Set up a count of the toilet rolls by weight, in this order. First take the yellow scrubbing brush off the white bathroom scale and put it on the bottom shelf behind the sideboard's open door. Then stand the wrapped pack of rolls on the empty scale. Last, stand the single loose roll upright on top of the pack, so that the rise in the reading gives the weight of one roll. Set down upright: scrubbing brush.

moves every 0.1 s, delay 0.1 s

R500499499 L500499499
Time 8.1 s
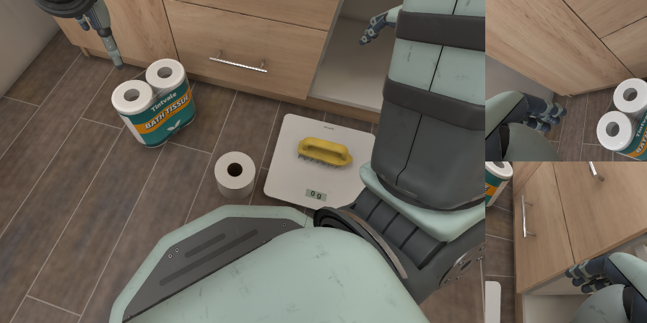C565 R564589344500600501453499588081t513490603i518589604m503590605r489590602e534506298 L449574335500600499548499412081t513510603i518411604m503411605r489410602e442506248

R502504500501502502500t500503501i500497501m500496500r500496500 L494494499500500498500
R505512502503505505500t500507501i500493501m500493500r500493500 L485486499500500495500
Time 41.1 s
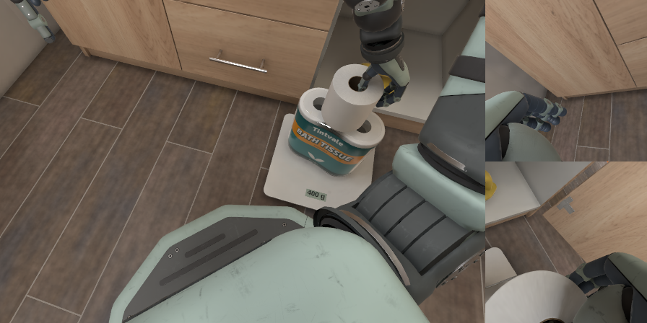C565 R569615344485599497598515483027t513519605i518560605m503558605r489555602e561513308 L433562333518598500545492411081t513510603i518411604m503411605r489410602e427506240

R500504499t500510498i500496499r501499500
R500503499
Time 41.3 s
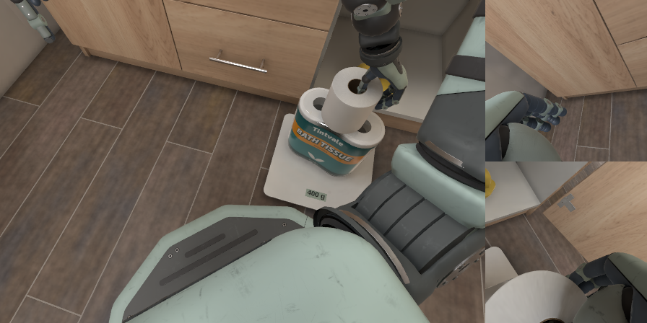C565 R570617344485599497597515483027t513519605i518560605m503558605r489555602e561514309 L433562333518598500545492411081t513510603i518411604m503411605r489410602e427506240

R499502500
R499502500
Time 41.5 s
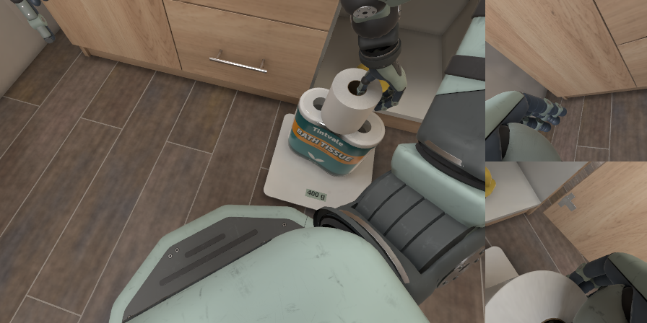C565 R570618344485599497597515483027t513519605i518559605m503558605r490555602e561514309 L433562333518598500545492411081t513510603i518411604m503411605r489410602e427506240

hold
hold
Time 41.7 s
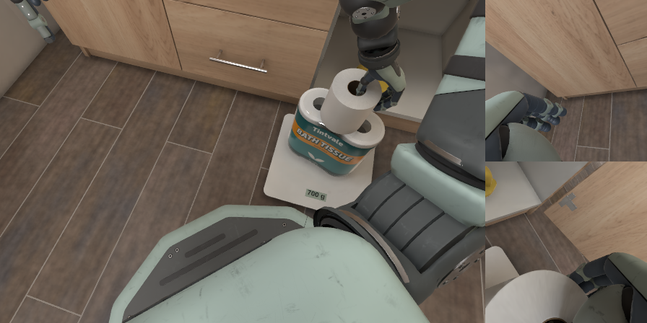C565 R569618344485599497597515483027t513519605i518559605m503558605r490555602e561514309 L433562333518598500545492411081t513510603i518411604m503411605r489410602e427506240

hold
Rt500505499i500498499m500498499r500499500
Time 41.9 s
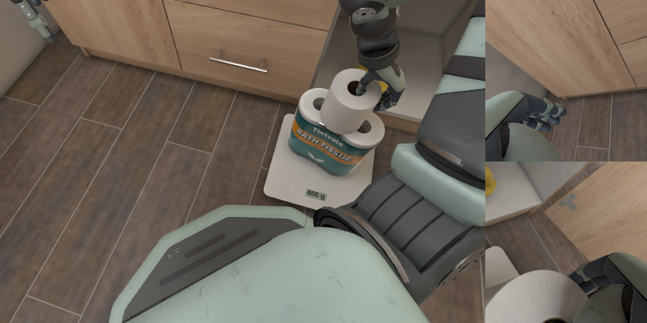C565 R569618344485599497597515483027t513519605i518559605m503558605r490555602e561514309 L433562333518598500545492411081t513510603i518411604m503411605r489410602e427506240

R500499499t499500500i500500501m500499500r500500501
Rt500499500i500501500m500501500r500501500
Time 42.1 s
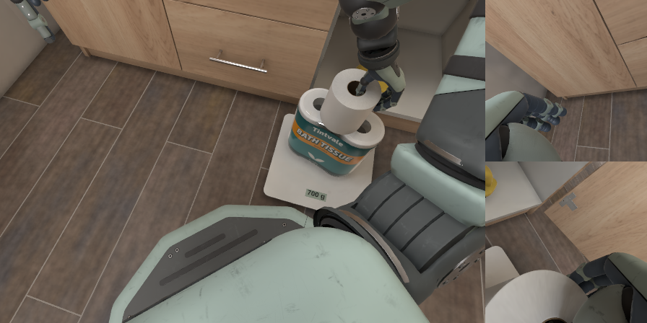C565 R569618344485599497597515483028t513518605i518560605m503558605r490555602e561514309 L433562333518598500545492411081t513510603i518411604m503411605r489410602e427506240

R500498499i500501500
Rt500499500i500501500m500502500r500502499
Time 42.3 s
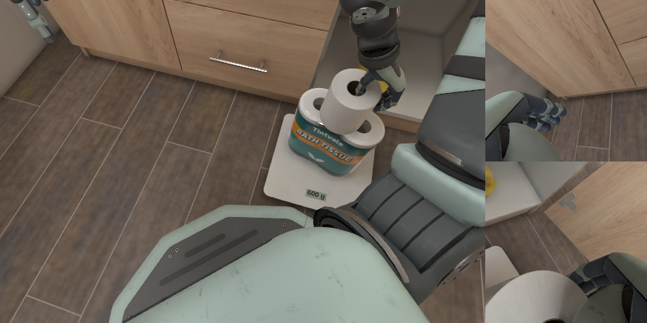C565 R569618344485599497597515483030t513517605i518561605m503559605r490556602e561514309 L433562333518598500545492411081t513510603i518411604m503411605r489410602e427506240

R500498500i500502500m500502500r500502500
R500498500t500495500i500505500m500505500r500506500
R500496500t500493500i500508500m500508500r500511500
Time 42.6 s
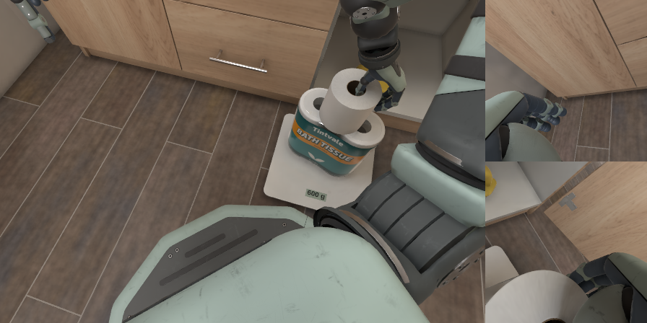C565 R569617344485599497597515483032t513517605i518562605m503561605r490557602e561514309 L433562333518598500545492411081t513510603i518411604m503411605r489410602e427506240

R501488500t500493500i500508500m500508500r500511500
R502477500i500504500m500506500r500509500e501491487
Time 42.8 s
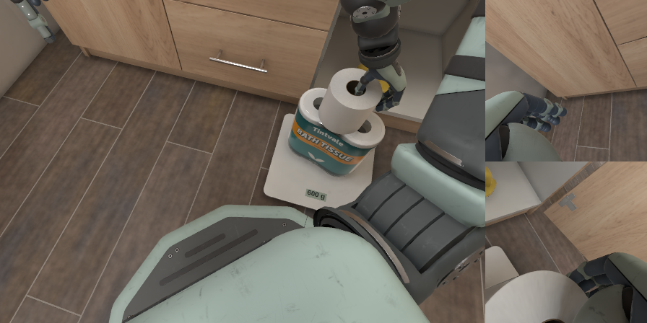C565 R569617344485599497597515483041t513512605i518567605m503565605r490564602e561513308 L433562333518598500545492411081t513510603i518411604m503411605r489410602e427506240

R501464501500499498500e496486481
R500456503499499497500
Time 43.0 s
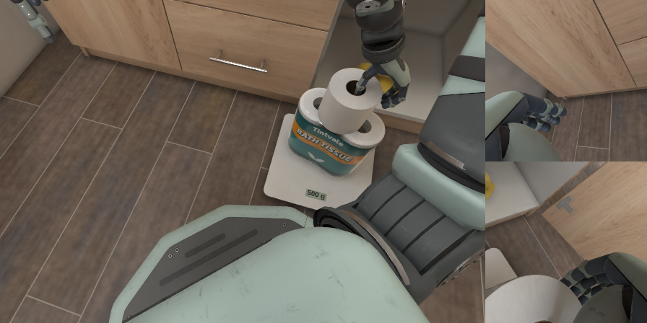C565 R570611344485599497598514483047t512510605i518569605m503569605r490569602e561510304 L433562333518598500545492411081t513510603i518411604m503411605r489410602e427506240

R497450506498497493500
R494448509497496490500
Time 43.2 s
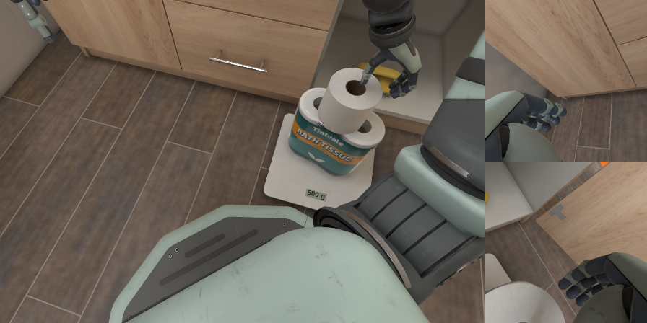C565 R570601345488599496598511484048t512509605i518569605m503570605r490570602e556507300 L433562333518598500545492411081t513510603i518411604m503411605r489410602e427506240

R491449507497497489500
R491454503498498490500
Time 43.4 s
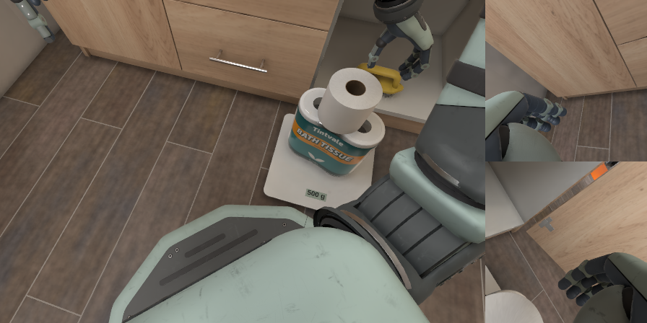C565 R569590347496600494599503487048t512509605i518569605m503570605r490570602e546504297 L433562333518598500545492411081t513510603i518411604m503411605r489410602e427506240

R494464497499501493500
R496475494500503496500
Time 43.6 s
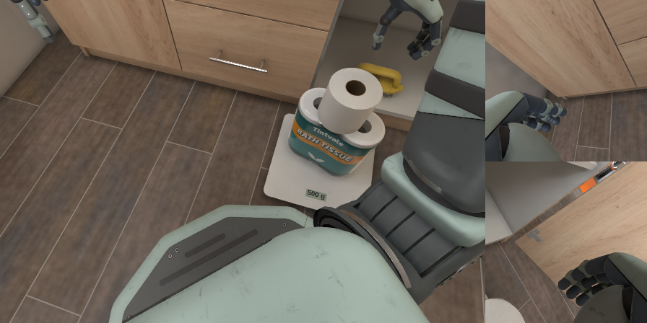C565 R567581347503600493599496488048t512509605i518569605m503570605r490570602e540503294 L433562333518598500545492411081t513510603i518411604m503411605r489410602e427506240

R498487495500502498500e486499493
hold
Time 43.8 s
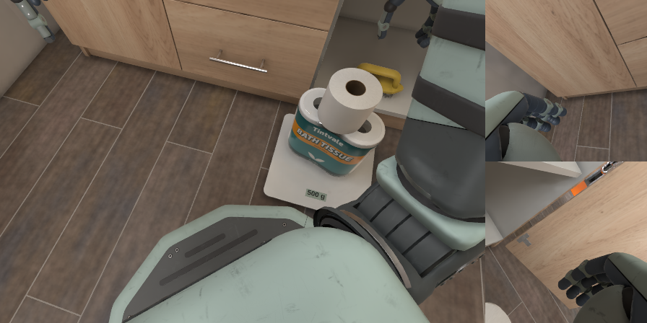C565 R567577346505600492599494486048t512509605i518569605m503570605r490570602e537503292 L433562333518598500545492411081t513510603i518411604m503411605r489410602e428506240

R500499499
hold
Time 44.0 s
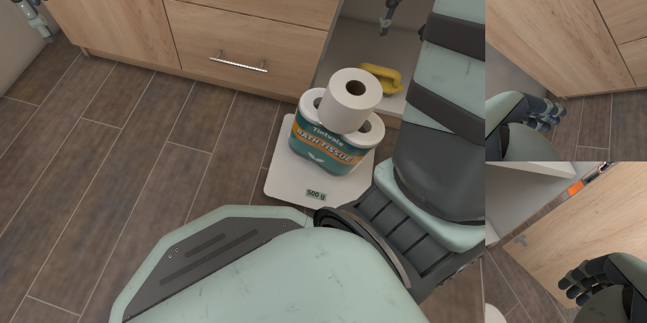C565 R567576346506600492599493486048t512509605i518569605m503570605r490570602e536503292 L433562333518598500545492411081t513510603i518411604m503411605r489410602e427506240

hold
hold
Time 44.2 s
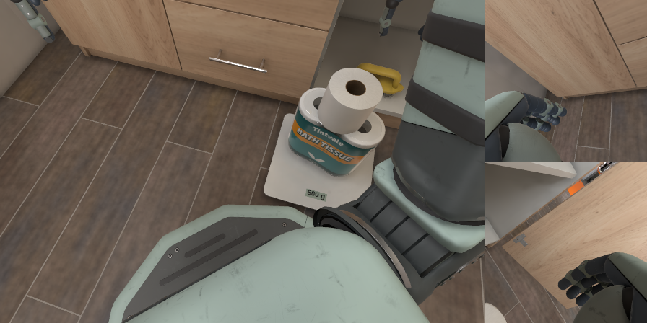C565 R567576346506600492599493486048t512509605i518569605m503570605r490570602e536503292 L433562333518598500545492411081t513510603i518411604m503411605r489410602e427506240

hold
hold
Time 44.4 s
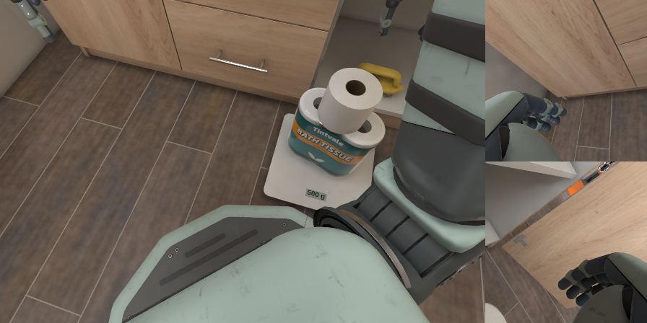C565 R567576346506600492599493486048t512509605i518569605m503570605r490570602e536503292 L433562333518598500545492411081t513510603i518411604m503411605r489410602e427506240

hold
hold
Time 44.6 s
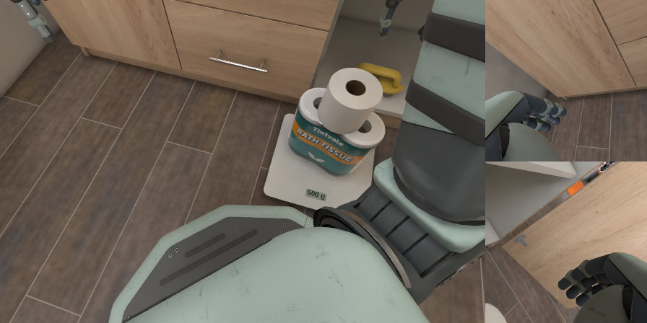C565 R567576346506600492599493486048t512509605i518569605m503570605r490570602e536503292 L433562333518598500545492411081t513510603i518411604m503411605r489410602e427506240

hold
hold
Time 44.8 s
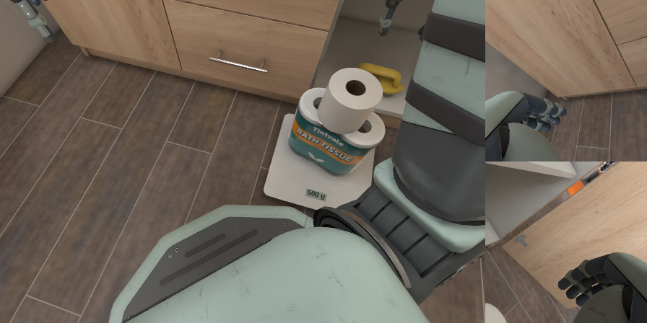C565 R567576346506600492599493486048t512509605i518569605m503570605r490570602e536503292 L433562333518598500545492411081t513510603i518411604m503411605r489410602e427506240

done
